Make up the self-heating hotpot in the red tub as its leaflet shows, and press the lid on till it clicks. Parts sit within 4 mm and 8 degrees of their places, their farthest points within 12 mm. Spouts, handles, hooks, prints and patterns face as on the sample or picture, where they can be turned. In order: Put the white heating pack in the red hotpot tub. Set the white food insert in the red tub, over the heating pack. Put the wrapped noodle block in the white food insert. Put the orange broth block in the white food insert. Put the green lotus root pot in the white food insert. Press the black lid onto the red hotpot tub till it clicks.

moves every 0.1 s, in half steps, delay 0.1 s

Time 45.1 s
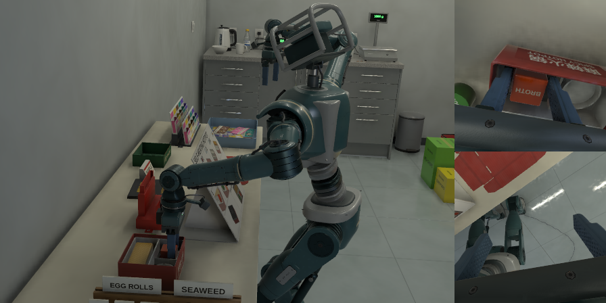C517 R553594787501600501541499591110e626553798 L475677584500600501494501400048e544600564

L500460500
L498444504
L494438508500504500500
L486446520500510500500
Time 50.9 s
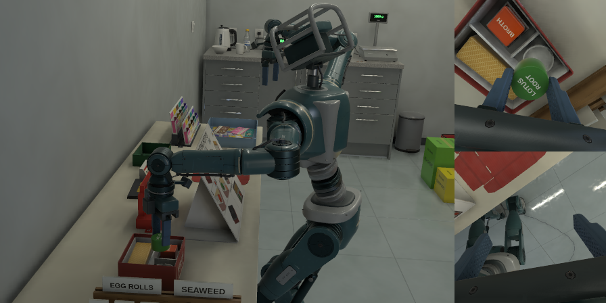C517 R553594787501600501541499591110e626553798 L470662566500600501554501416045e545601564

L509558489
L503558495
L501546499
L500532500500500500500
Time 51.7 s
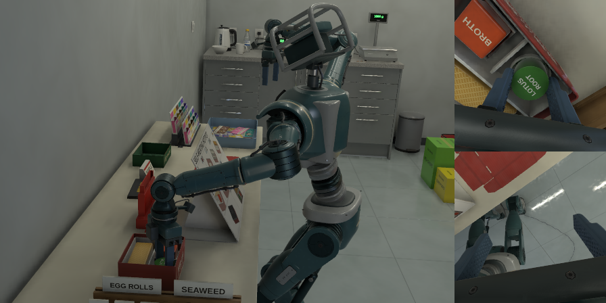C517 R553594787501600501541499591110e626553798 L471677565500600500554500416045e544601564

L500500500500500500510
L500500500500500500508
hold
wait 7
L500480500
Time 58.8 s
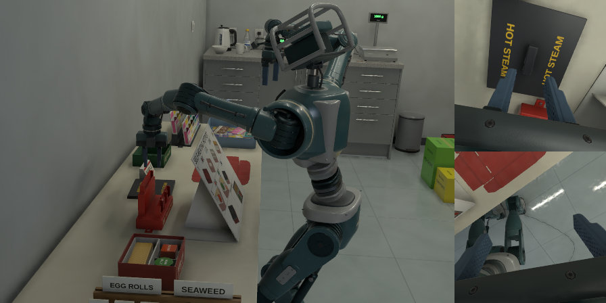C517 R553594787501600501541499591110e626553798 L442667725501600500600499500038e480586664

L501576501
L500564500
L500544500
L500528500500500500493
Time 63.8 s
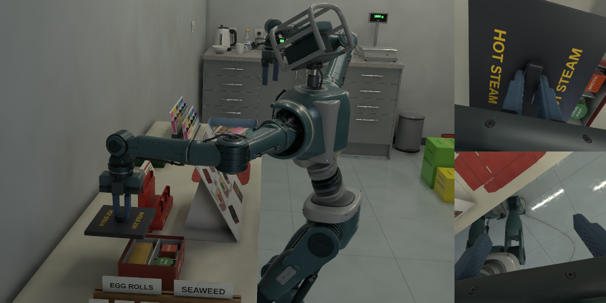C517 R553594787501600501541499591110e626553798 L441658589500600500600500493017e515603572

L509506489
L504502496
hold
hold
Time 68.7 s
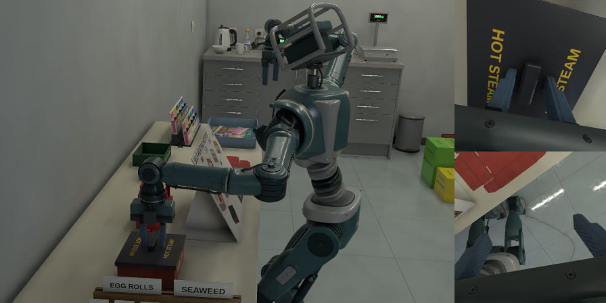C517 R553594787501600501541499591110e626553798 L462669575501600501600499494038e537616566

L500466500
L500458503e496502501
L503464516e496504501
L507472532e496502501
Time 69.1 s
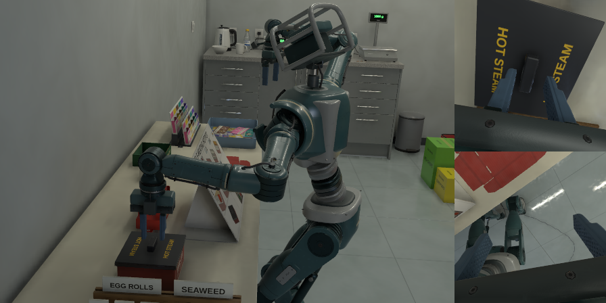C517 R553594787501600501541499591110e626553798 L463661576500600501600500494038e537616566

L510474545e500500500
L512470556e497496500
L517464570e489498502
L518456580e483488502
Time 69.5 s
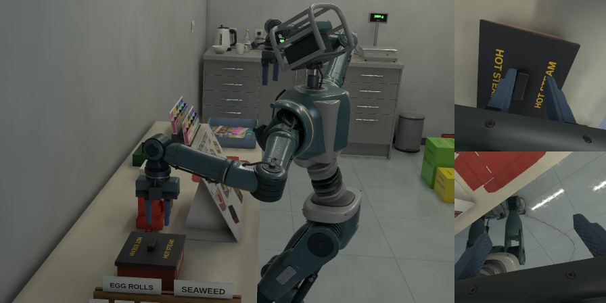C517 R553594787501600501541499591110e626553798 L466654589501600501600500494038e536616566

L518458575e480476502
L516466563
L511478546
L507486529
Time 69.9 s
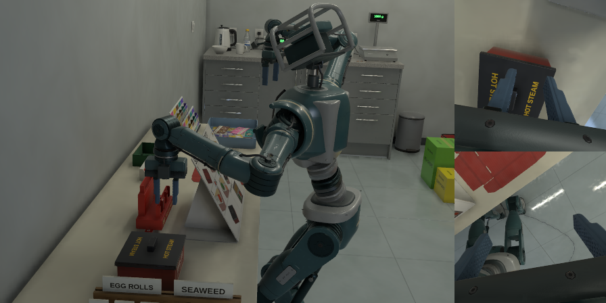C517 R553594787501600501541499591110e626553798 L469647602501600500600499494038e533613566

L503494513
hold
hold
hold
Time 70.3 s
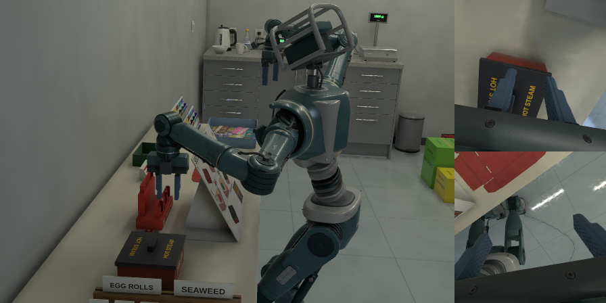C517 R553594787501600501541499591110e626553798 L469645604501600501600499494038e531612567

hold
hold
hold
hold
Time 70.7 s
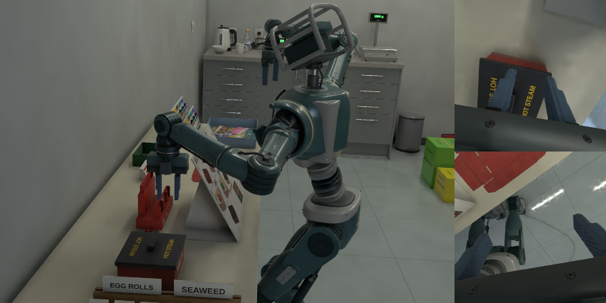C517 R553594787501600501541499591110e626553798 L469645604501600501600499494038e531612567

hold
hold
hold
hold
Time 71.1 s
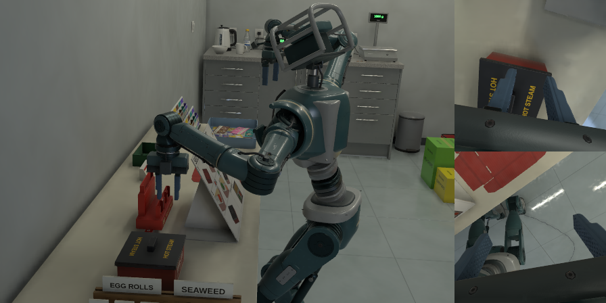C517 R553594787501600501541499591110e626553798 L469645604501600501600499494038e531612567

done
